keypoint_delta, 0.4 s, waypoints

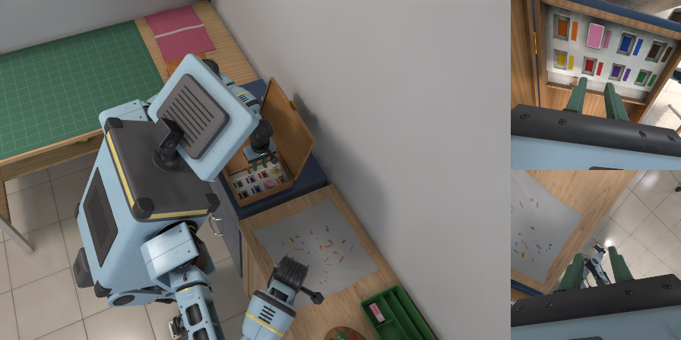R 105 1267 401, 1 100 1, -26 1 -96, 40. L 32 1369 946, 1 100 0, -91 1 -41, 29. Base. Camera 1445, 1 83 56, 100 -1 0

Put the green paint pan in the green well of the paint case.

R500500500 L409501613504500503496500499 B500500500
